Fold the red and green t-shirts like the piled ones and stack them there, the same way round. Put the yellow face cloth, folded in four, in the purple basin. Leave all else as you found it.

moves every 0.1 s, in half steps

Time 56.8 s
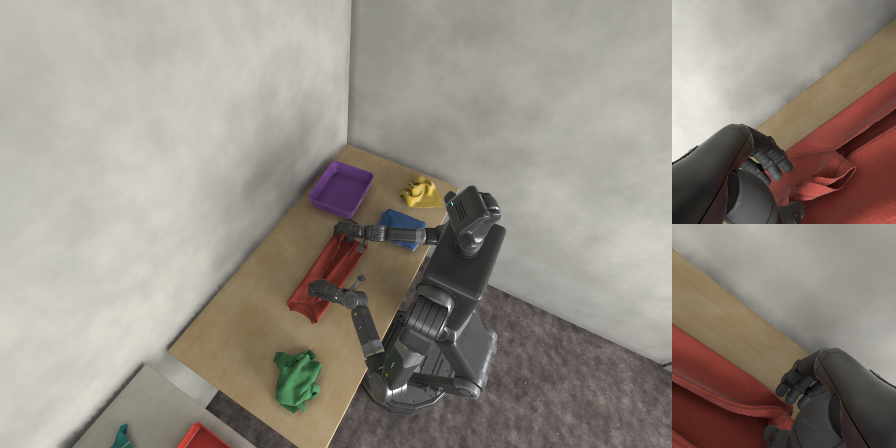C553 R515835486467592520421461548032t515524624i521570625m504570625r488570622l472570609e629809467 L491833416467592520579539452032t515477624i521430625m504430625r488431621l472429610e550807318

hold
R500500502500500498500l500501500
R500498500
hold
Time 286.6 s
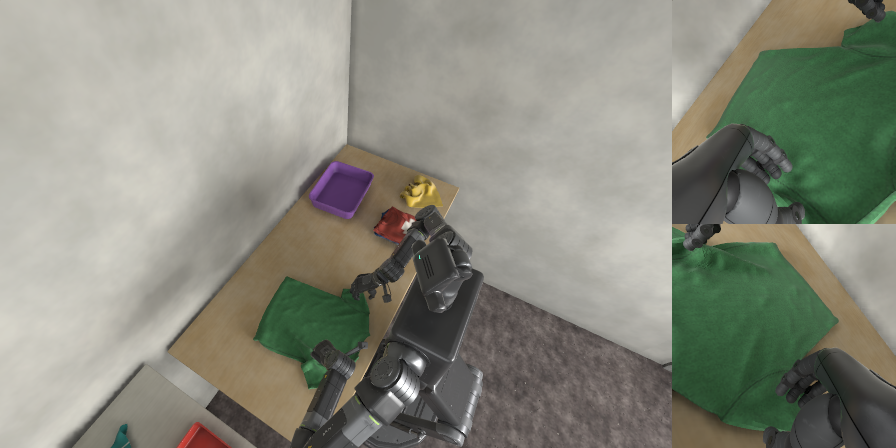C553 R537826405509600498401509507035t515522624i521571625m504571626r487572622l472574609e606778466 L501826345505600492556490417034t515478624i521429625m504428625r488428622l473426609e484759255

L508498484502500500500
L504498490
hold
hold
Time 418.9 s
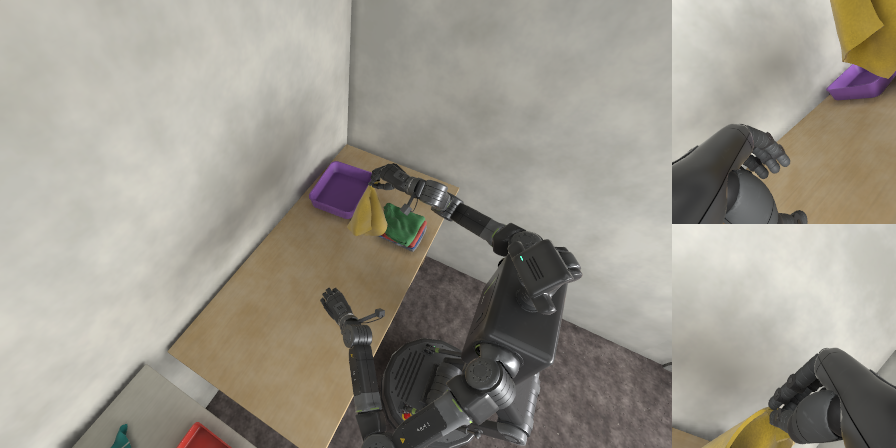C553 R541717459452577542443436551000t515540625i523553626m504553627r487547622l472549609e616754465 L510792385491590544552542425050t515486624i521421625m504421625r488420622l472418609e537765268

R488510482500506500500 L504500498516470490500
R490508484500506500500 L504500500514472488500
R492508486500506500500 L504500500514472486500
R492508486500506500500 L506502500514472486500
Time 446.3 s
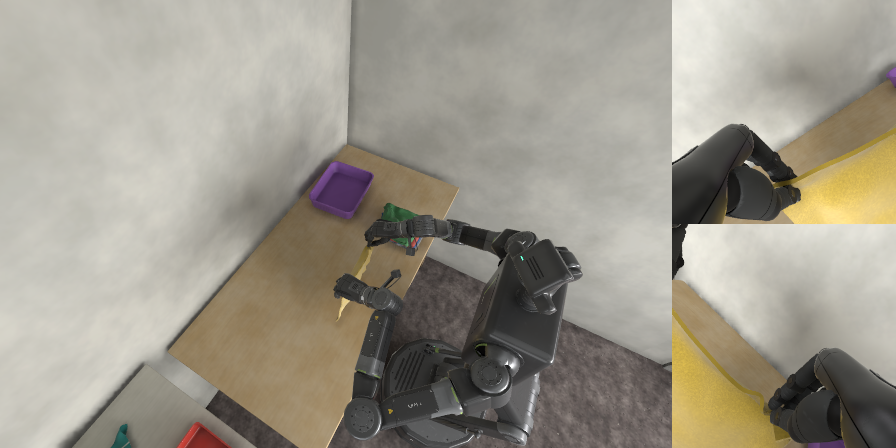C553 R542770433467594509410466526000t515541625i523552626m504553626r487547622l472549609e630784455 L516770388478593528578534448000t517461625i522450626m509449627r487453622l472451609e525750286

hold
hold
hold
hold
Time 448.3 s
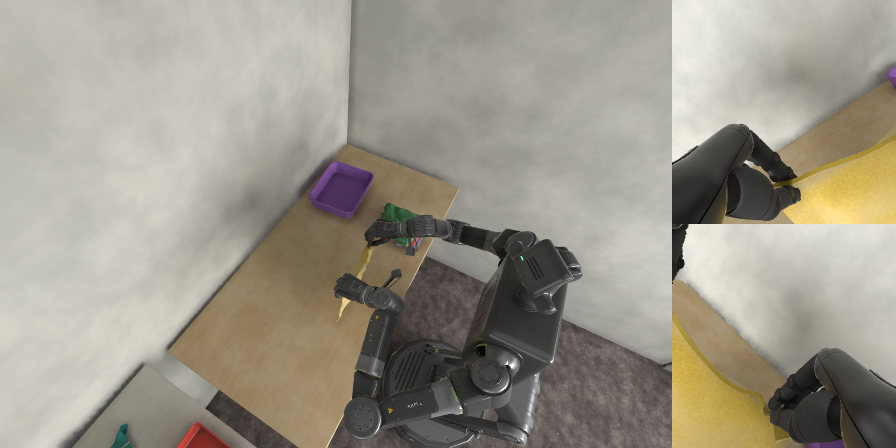C553 R542770433467594509410466526000t515541625i523552626m504553626r487547622l472549609e630784455 L516770388478593528578534448000t517461625i522450626m509449627r487453622l472451609e525750287

hold
hold
hold
hold
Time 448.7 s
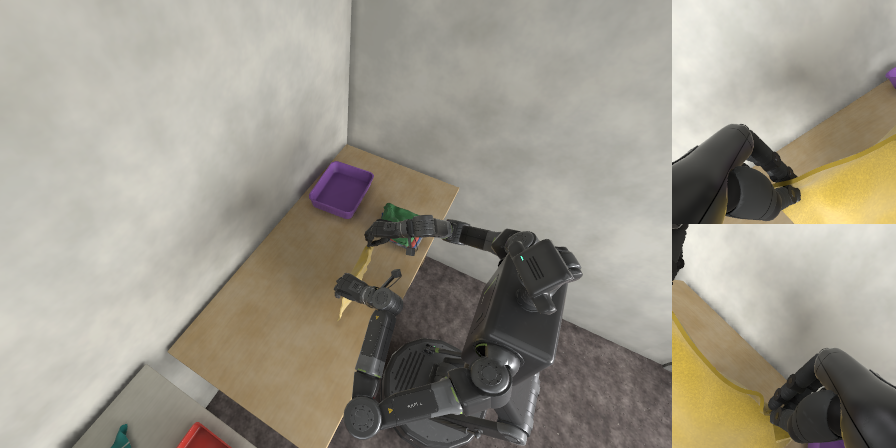C553 R542770433467594509410466526000t515541625i523552626m504553626r487547622l472549609e630784455 L516770388478593528578534448000t517461625i522450626m509449627r487453622l472451609e525750287

hold
hold
hold
hold
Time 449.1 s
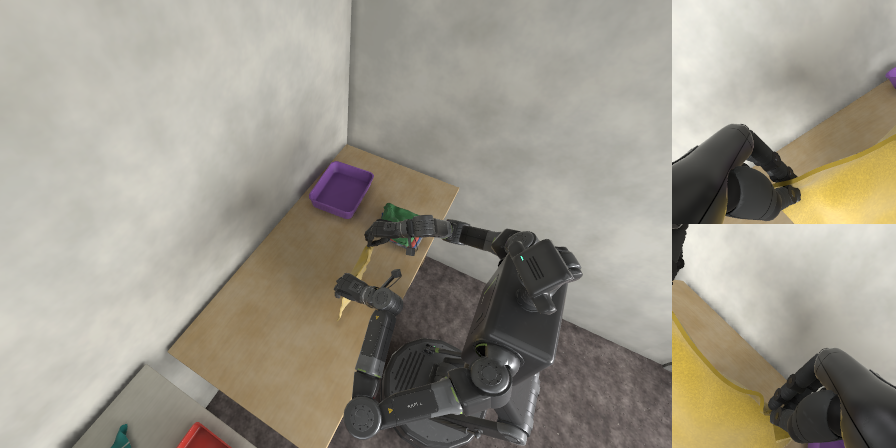C553 R542770433467594509410466526000t515541625i523552626m504553626r487547622l472549609e630784455 L516770388478593528578534448000t517461625i522450626m509449627r487453622l472451609e525750287

hold
hold
R496512504500500498500 L492510504496498500500
R488524510500502496500 L484524508494498500500
R482530514500504496500 L478530510492498500500
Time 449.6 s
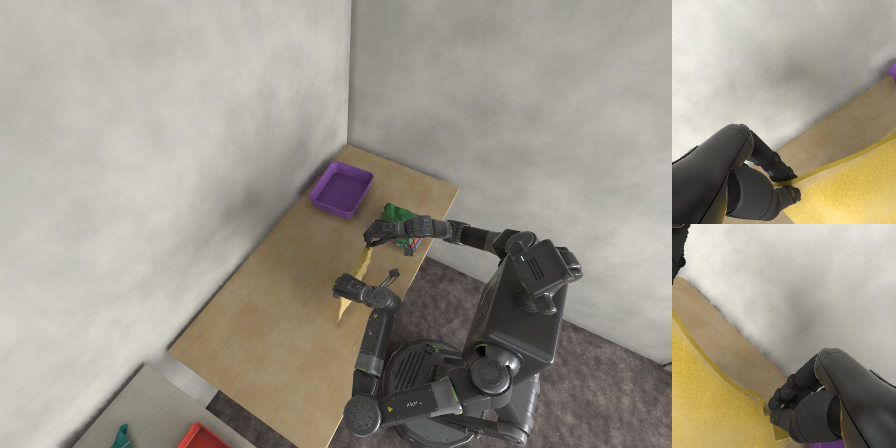C553 R540773434469594509409467527000t515541625i523552626m504553626r487547622l472549609e631784455 L514773389478594526579533448000t517461625i522450626m509449627r487453622l472451609e525751288

R478528514500504496500 L478528512492496500500
R478528514500502496500 L476526512494496498500
R478526514500500496500 L476524512496498498500
R478524516498500496500 L476524512496500496500
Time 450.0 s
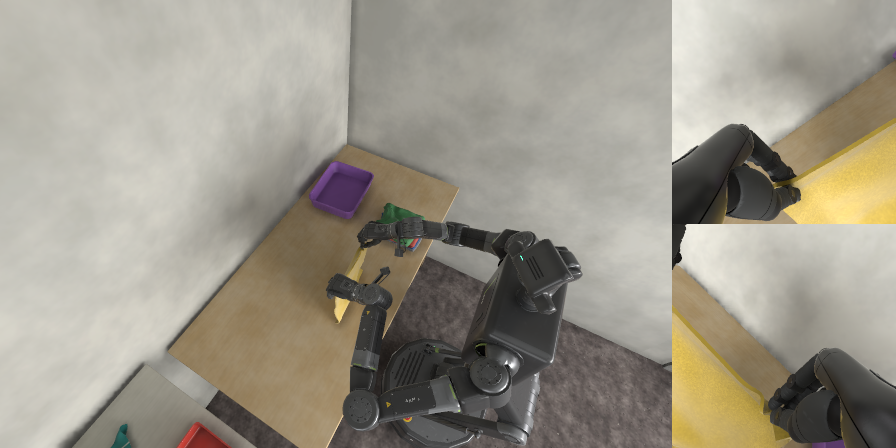C553 R535779437472596510409470528000t515541625i523552626m504553626r487547622l472549609e630785453 L509779391478595521580529448000t517461625i522450626m509449627r487453622l472451609e525753291

R476522516498500496500 L474522514
R474522516498500496500 L472522514498500496500
R474522516500500496500 L474522512498500496500e498498510
R474522516500500496500 L474522514498500496500
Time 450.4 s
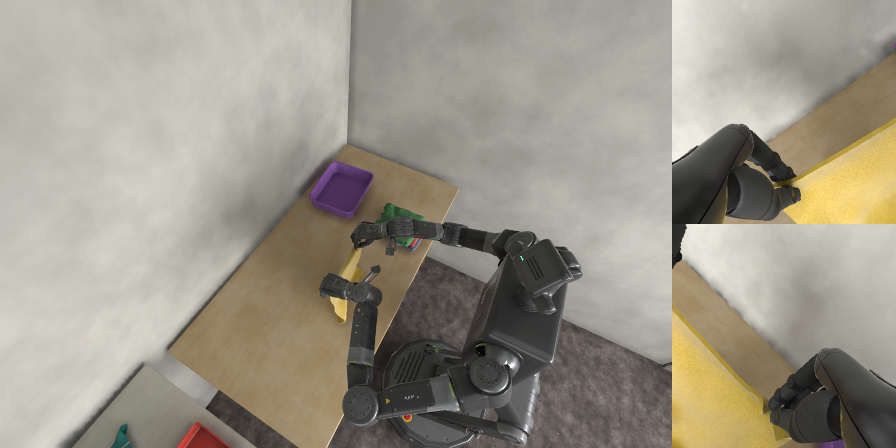C553 R529785441476597508408474529000t515542625i523552626m504553626r487547622l472549609e628785452 L503785395482597519581525447000t517461625i522450626m509449627r487453622l472451609e525754294

R476522516500500496500 L474522514
R476522516 L476522514
R476522514 L476522512500500500500
R476522514 L476522514
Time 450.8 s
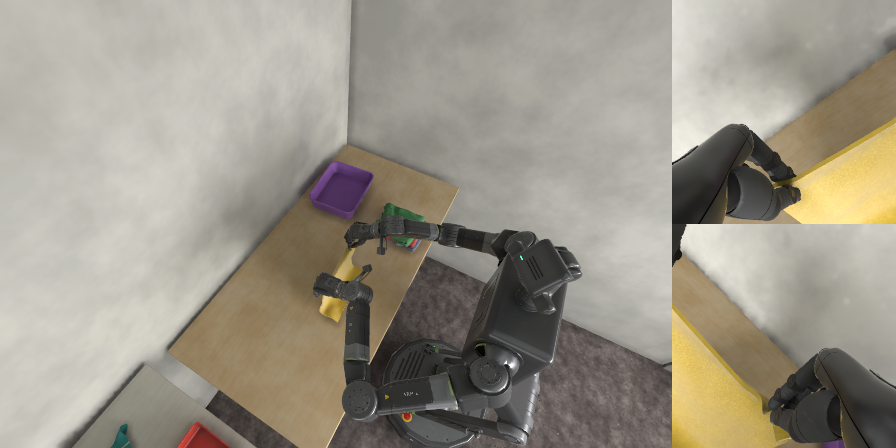C553 R524790444478597508407476529000t515542625i523552626m504553626r487547622l472549609e625784451 L497790398483597518581524447000t517461625i522450626m509449627r487453622l472451609e525756297

R476522514 L476524514
R476524514 L476524514
R478526514 L478524512
R482528510 L482528510
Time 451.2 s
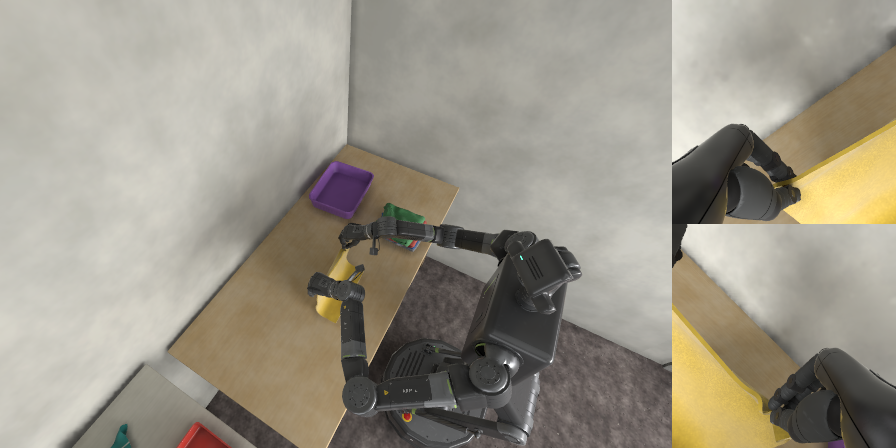C553 R518796448478597508407476529000t515542625i523552626m504553626r487547622l472549609e624785450 L492796401483597518582524447000t517461625i522450626m509449627r487453622l472451609e526758300

R488532508500500502500 L486532506
R496536504502500506500e514512498 L496534502502500504500
R504536500502500510500 L504536498506500510500
R510536498504502512500 L508538496508500512500
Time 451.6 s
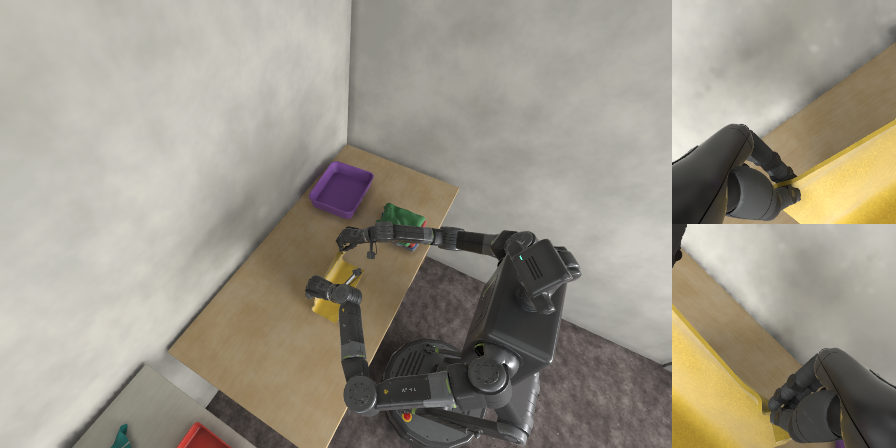C553 R516804449474596509408473528000t515542625i523552626m504553626r487547622l472549609e626787449 L490803402480596520581527448000t517461625i522450626m509449627r487453622l472451609e527762300

R510538494504500514500 L510538494508500512500e512526488
R510538494504500514500 L512536494506500510500
R514538494504500512500 L512536492506500510500
R518534492504500512500 L516536490508498512500
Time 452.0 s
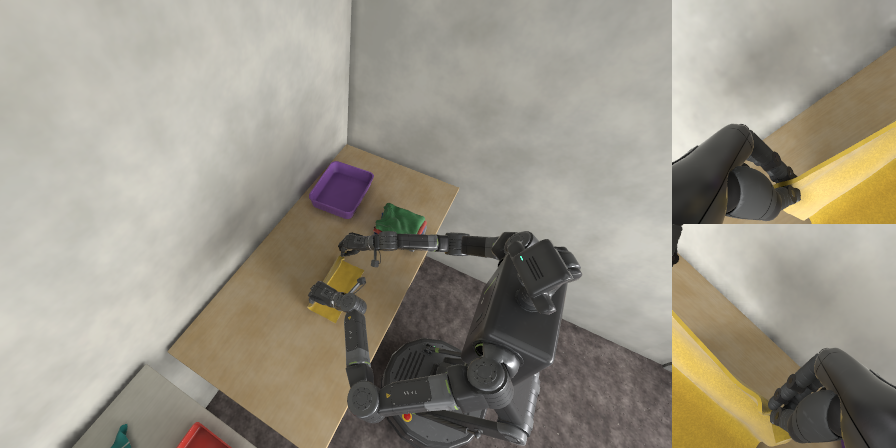C553 R518812448465593512411463528000t515542625i523552626m504553626r487547622l472549609e633793446 L491812401473593525578536449000t517461625i522450626m509449627r487453622l472451609e530768298

R522532490504500514500 L520532488508498512500
R526530488504500514500 L526530486508500512500
R528528486504500512500 L528526486508500510500
R528528486504500512500 L528528484506498510500
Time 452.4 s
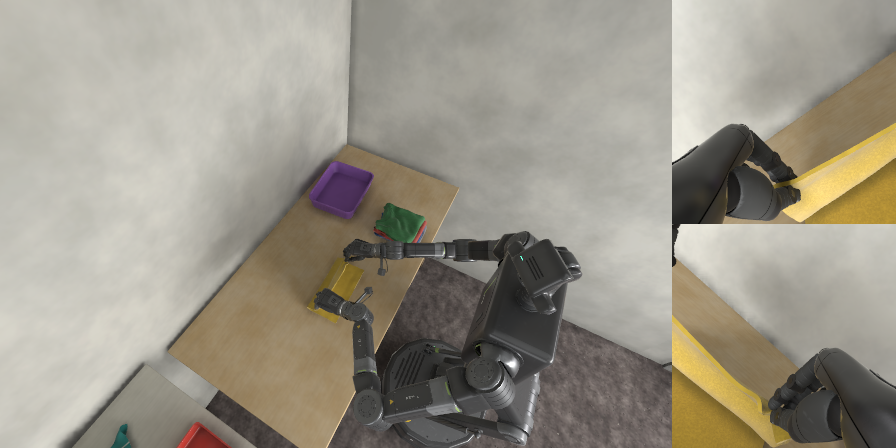C553 R523819445457589514415454526000t515542625i523552626m504553626r487547622l472549609e642799442 L496819399465589530575546452000t517461625i522450626m509449627r487453622l472451609e535776294

R528526486502500512500 L526526484506498510500
R528528486502500510500 L526528484506500510500
R528528486502500508500 L526528484506500508500e518520486
R528526486504500508500 L528526484504500508500
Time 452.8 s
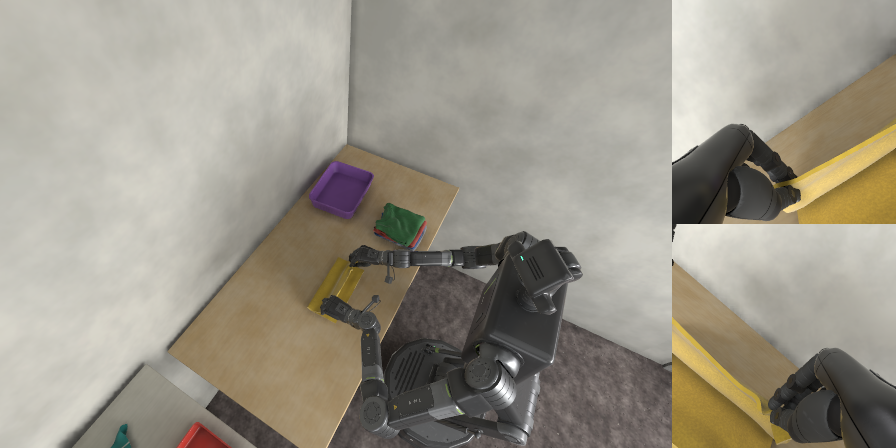C553 R528825442450585516419448525000t515542625i523552626m504553626r487547622l472549609e650804436 L501825396459585533572553455000t517462625i522450626m509449627r487453622l472451609e539782290

R526524486504500508500 L526524486504500508500
R516514490 L518516490
R506504496 L508504496
hold
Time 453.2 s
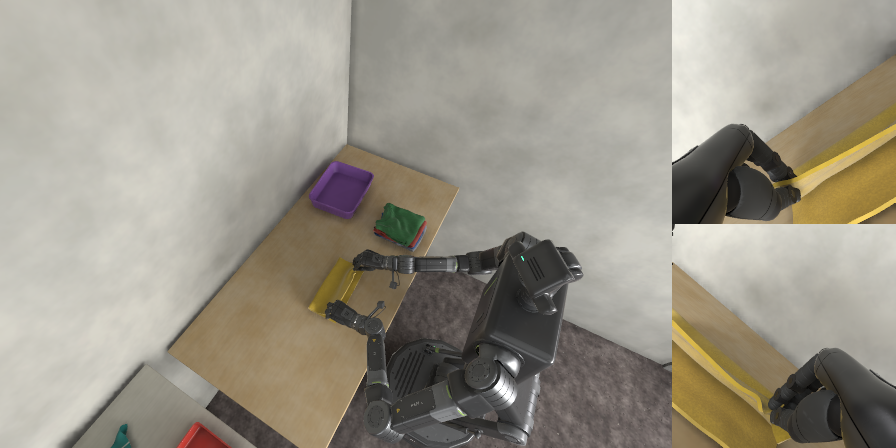C553 R531828440447583517421444524000t515542625i523552626m504553627r487547622l472549609e655806432 L505828393456583535570556456000t517462625i522450625m509449627r487453622l472451609e542784288

hold
hold
R502498500
L500498500
L498498500
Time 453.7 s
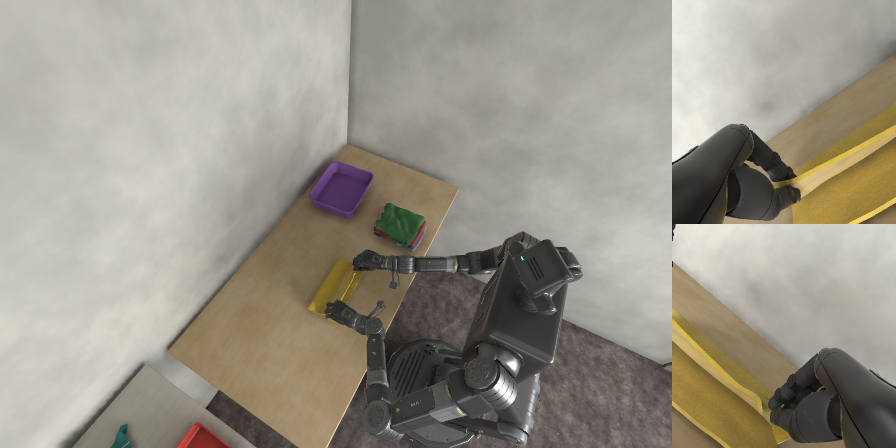C553 R531828440447583517421444524000t515542625i523552626m504553627r487547622l472549609e655806432 L504828394456583535570556456000t517462625i522450625m509449627r487453622l472451609e542784289

hold
hold
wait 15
R504504498 L506504496
R508510496 L512510492
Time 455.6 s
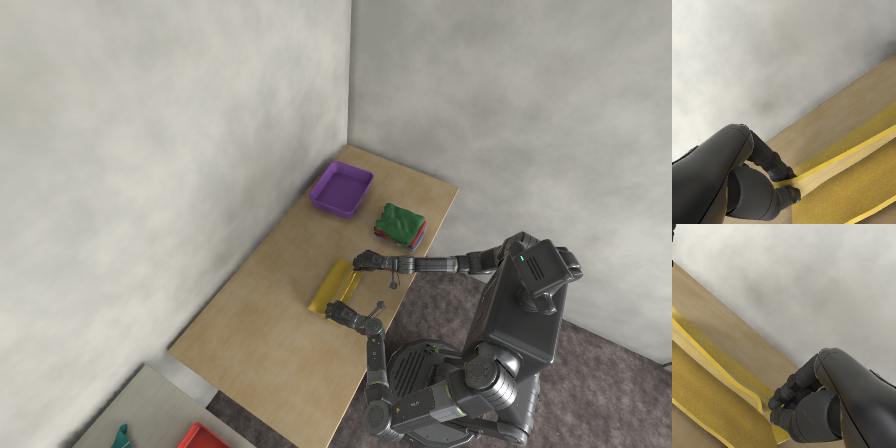C553 R532829440447583517420445524000t515542625i523552626m504553627r487547622l472549609e655806431 L505829393456583535571556456000t517461625i522450625m509449627r487453622l472451609e542784288

R510514496 L514514492
R508512496500500502500 L512514492
R508514496500502504500 L512514494502498504500
R508514496500502508500 L512514494502498506500
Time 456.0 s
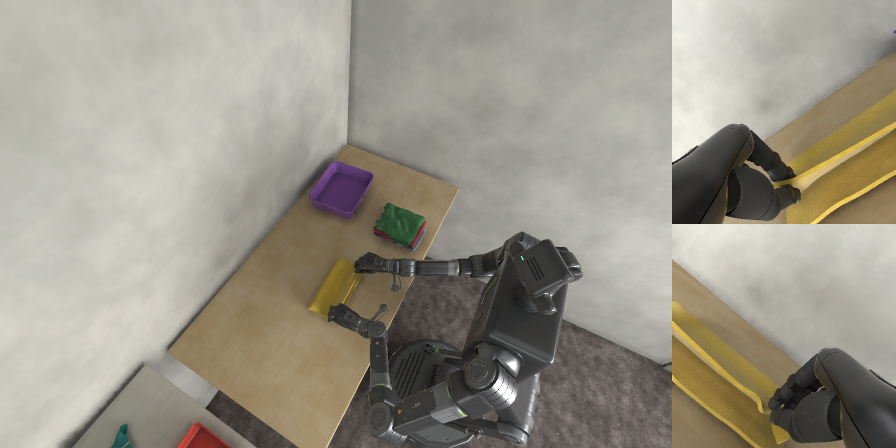C553 R533832439446582518422443525000t515542625i523552626m504553627r487547622l472549609e657808428 L507832392455582535570557457000t517462625i522450625m509449627r487453622l472451609e544786287

R508516496502502510500 L512518494502496508500
R508516498502500510500 L510516494502496510500
R506510498502500506500 L508510496502498508500
hold
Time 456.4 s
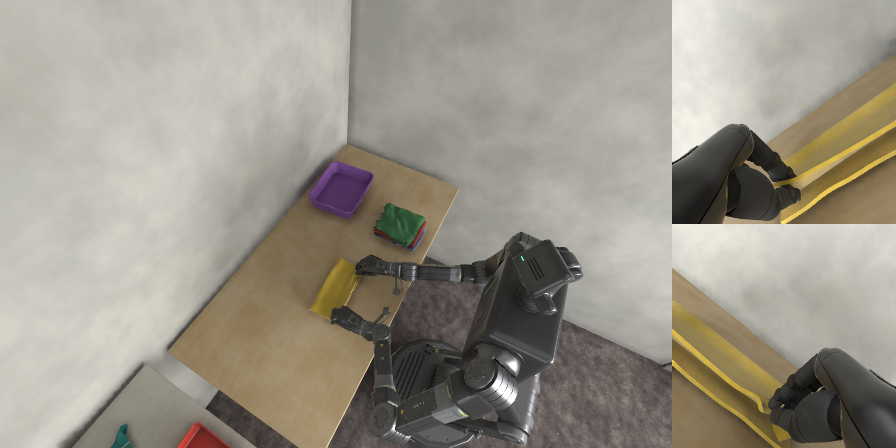C553 R534835438441579519425438524000t515542625i523552626m504553627r487547622l472549609e659810422 L509835391450579536567562459000t517462625i522450625m509449627r487453622l472451609e547790288

hold
R500500500
Rt504532483i496479490l500501500 Lt502464482i497518491l500499500
R502498500t503522489i497487494m501494496r500505501l499505501 Lt501474488i498510495m496506495r500495500l499495500
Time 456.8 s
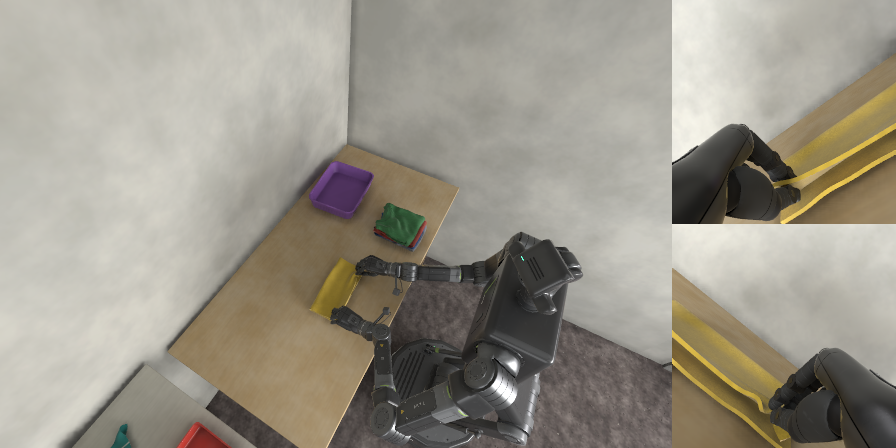C553 R534835438441579519425438524000t515542625i522552626m504553627r487547622l472549609e659810421 L509835391450579536567562459000t517461625i522450626m508449627r487453622l472451609e548790288

Rt501501497i498503499m500506498r500510500l499515501 L502496498t499495496i499495499m496495498r500490500l498485501
R504496500t500486500i499513500m500509498r500522502l499517501 L502494498t498511499i499486501m497487499r499482500l499483501
Rt500484500i499515499m500512499r500515500l501517500 Lt499514500i499484500r500486500l501484500
Rt501482501i499514499m500513500r500510499l501508499 Lt499516500i499485499m499487500r500492499l503494499
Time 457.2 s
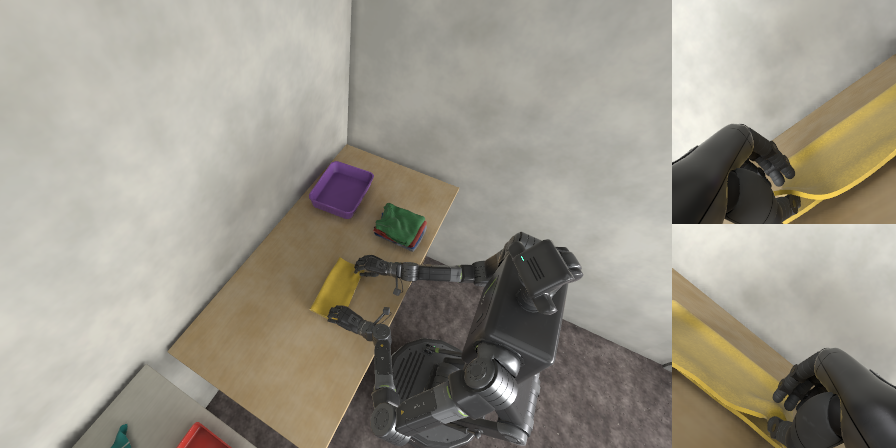C553 R535835438441579519425438524020t515530624i521565626m504563625r487566623l471568610e660810421 L509835391450579535567562459019t515470624i521435626m505437626r487436622l471433610e547790287

Rt500493500i499507499m500508500r500503499l501504499 Lt500507500i500494499m499494500r501495500l502496499
Rt500499500i500501500m500502500l501501499 Li500499500
Lt500499500
Lr500499500
Ri500499500 Li500501500
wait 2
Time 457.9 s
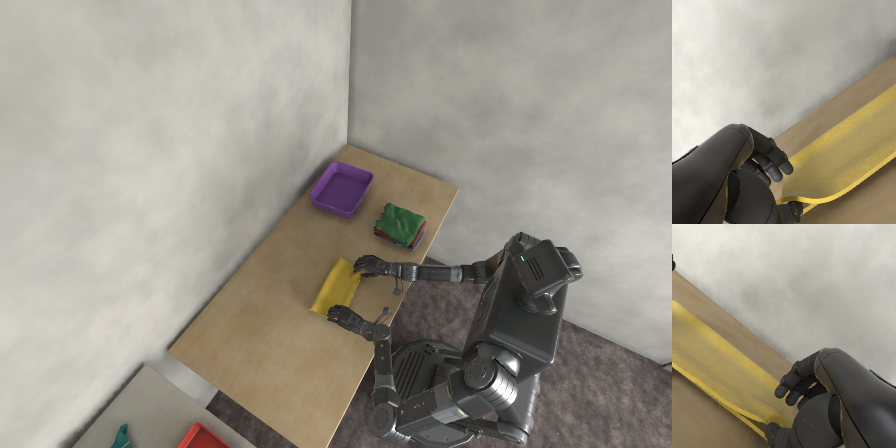C553 R535835438441579519425438524027t515526624i521568625m504568625r487568622l473570609e660810421 L509835391450579536567562459027t515474624i521433626m504432625r488432622l473431609e547790287

R512496494 L512496494e498496496
R524494490e524500500 L522496488
R530494490e530500500 L526494486
R530492490e528498502 L526494488
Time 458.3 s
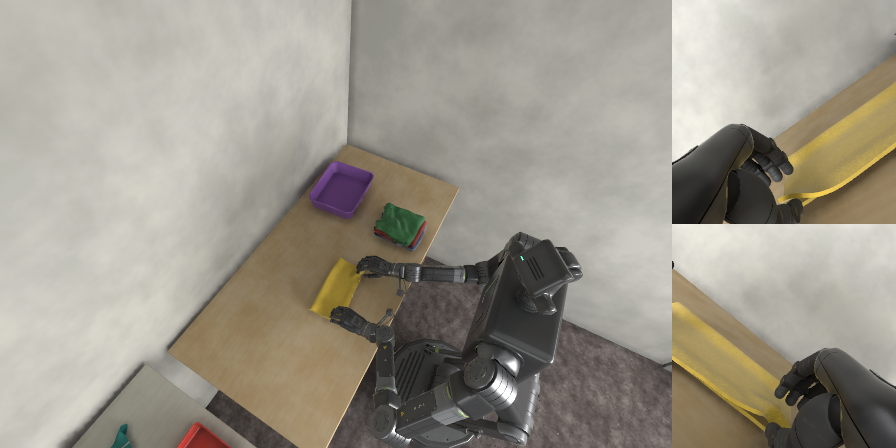C553 R539834437441579519425438524027t515526624i521567625m504568625r487568622l473570609e664810421 L513834389450579536567562459027t515474624i521433626m504432625r488432622l473431609e548789285

R524484492498500494500 L522486490494506494500
R520478494496500488500 L516480492490510490500
R514474498496500486500 L508476494490510490500
R512474496496500488500 L508476496490508492500
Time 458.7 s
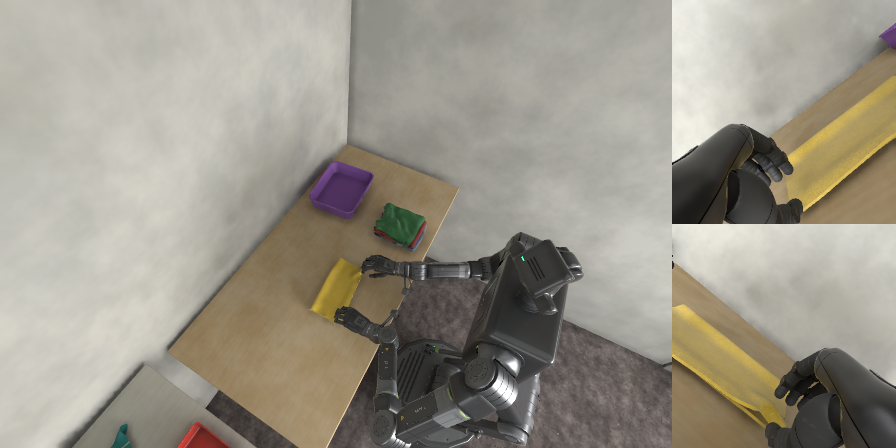C553 R543830435447583517421444526027t515526624i521567625m504568625r487568622l473570609e667808427 L517831387456583534568555452027t515474624i521433626m504432625r488432622l473431609e546786282

R512470498496498490500 L506474496492508492500
R514470498496498490500 L508474496492508492500
R512470498498500490500 L506472496494506494500
R510472498498500492500 L506474498494506494500
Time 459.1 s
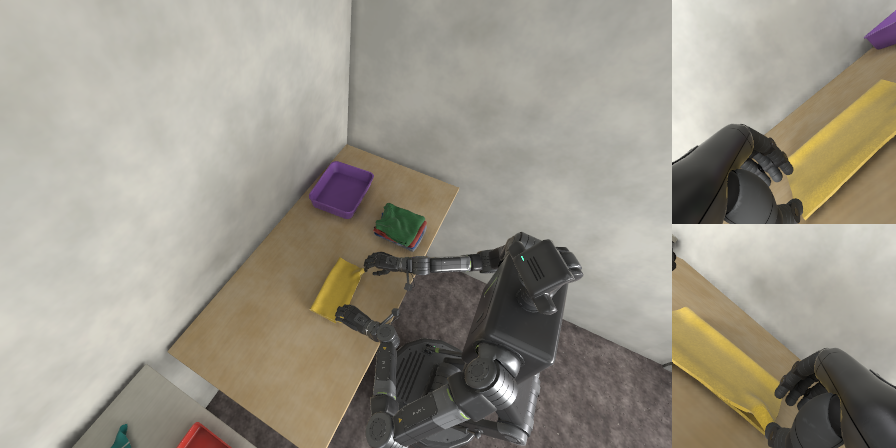C553 R546824434453587515417451527027t515526624i521567625m504568625r487568622l473570609e666805433 L518826386462587531568549446027t515474624i521433626m504432625r488432622l473431609e542782280

R506482498 L504482498
hold
hold
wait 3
R498500502
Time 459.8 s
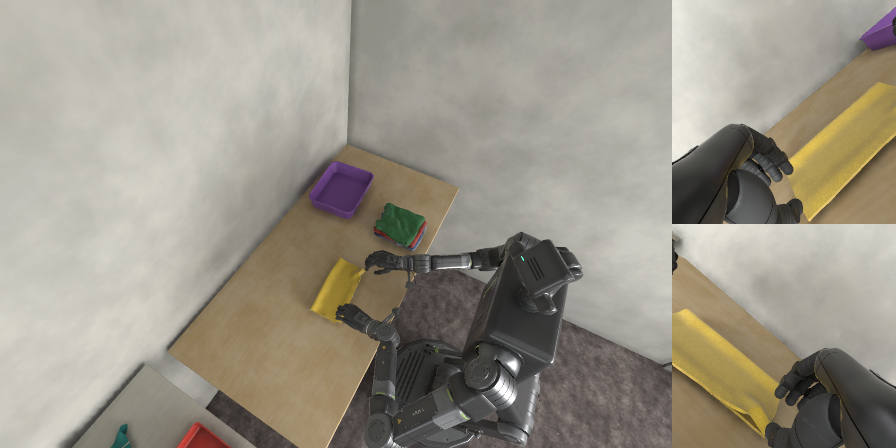C553 R547822434454588514416452527027t515526624i521567625m504568625r487568622l473570609e666804435 L519824385464588530568547444027t515474624i521433626m504432625r488432622l473431609e541780279

hold
hold
hold
R494500502498500498500 L498502502
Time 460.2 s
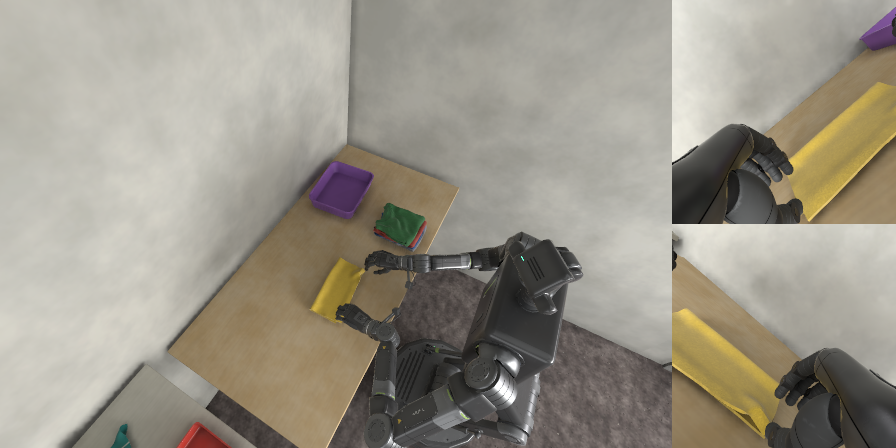C553 R547823434455588514416452527027t515526624i521567625m504568625r487568622l473570609e666804435 L519824385464588530568547444027t515474624i521433626m504432625r488432622l473431609e541780279

R480504506498500496500 L492508506498498498500
R470508510500500496500 L488512508496496496500
R468510512500500496500 L486512508496496496500
R468510512498500496500 L486512508498496496500
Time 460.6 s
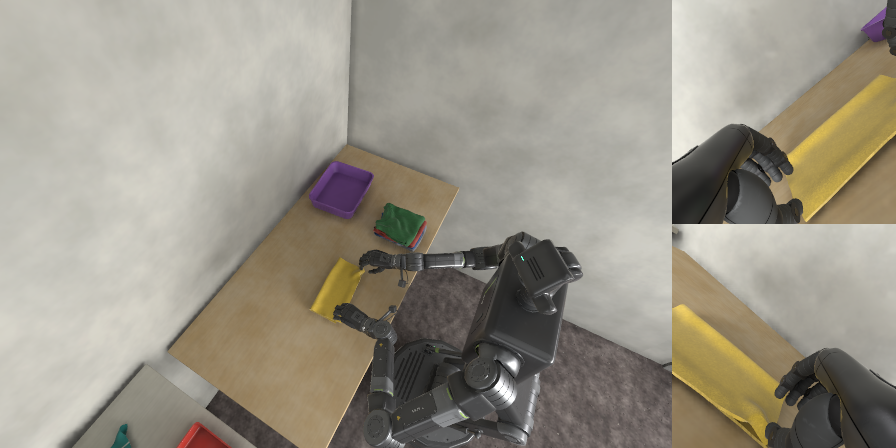C553 R540825437457590513415455527027t515526624i521567625m504568625r487568622l473570609e660804436 L516827387465590527571544444027t515474624i521433626m504432625r488432622l473431609e541781282

R470510510498500496500 L488512508498496496500
R470510510498500494500 L488512508496494496500
R472512510498500494500 L486512506496494496500
R472514510498500494500 L488516508496494496500
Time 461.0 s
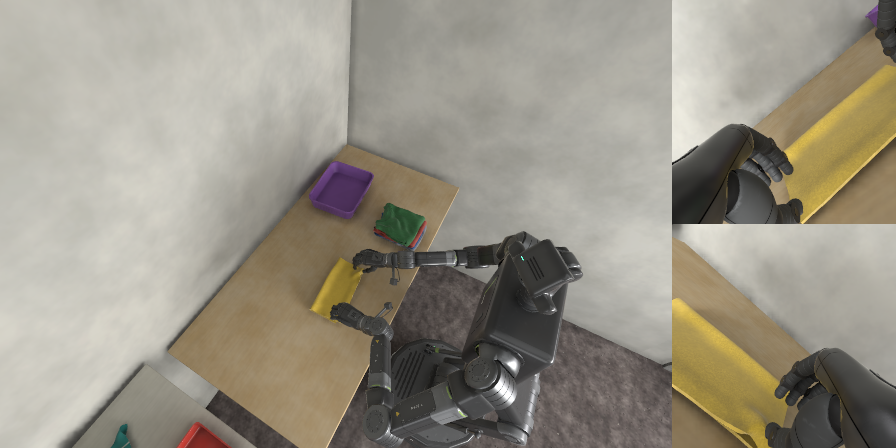C553 R534828439461591512413460528027t515526624i521567625m504568625r487568622l473570609e652803437 L513830388467592524574540446027t515474624i521433626m504432625r488432622l473431609e541782285

R476518508498500492500 L488520508496492494500
R482522506 L490522506
R488528506500500498500 L492524504498498498500
R494532504 L496524502
